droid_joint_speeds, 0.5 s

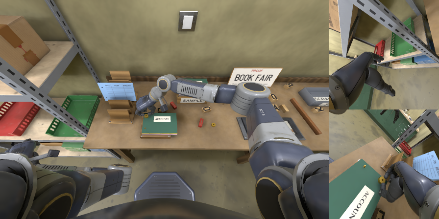R joints 10 73 -95 70 103 -52 -49, 452 102 56, 0 0 -100, -16 99 0, 6, tips 17 32 107, 18 61 108, 6 44 70, -9 40 63, -21 39 57. L joints -14 13 98 122 14 -80 -60, 228 543 85, -7 34 -94, -85 -51 -13, 96, tips 15 12 123, 21 -106 124, 4 -106 125, -13 -107 122, -28 -104 102. Torso joints 599. Base. Head 0 56. Camera 106 1 627, 56 0 -83, 0 -100 0

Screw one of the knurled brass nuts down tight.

[0.00, 0.00, 0.00, -0.01, 0.00, 0.00, -0.01, 0.90, -0.028, -0.001, 0.000, 0.025, -0.001, -0.001, 0.000, 0.000, 0.000, 0.000, 0.000, 0.000, 0.000, 0.000, 0.000, 0.00, 0.00, 0.00, 0.00, -0.01, 0.00, 0.00, 0.00, 0.000, 0.000, 0.000, 0.000, 0.000, 0.000, 0.000, 0.000, 0.000, 0.000, 0.000, 0.000, 0.000, 0.000, 0.000, 0.000, 0.000, 0.000, 0.000, 0.00, 0.00]
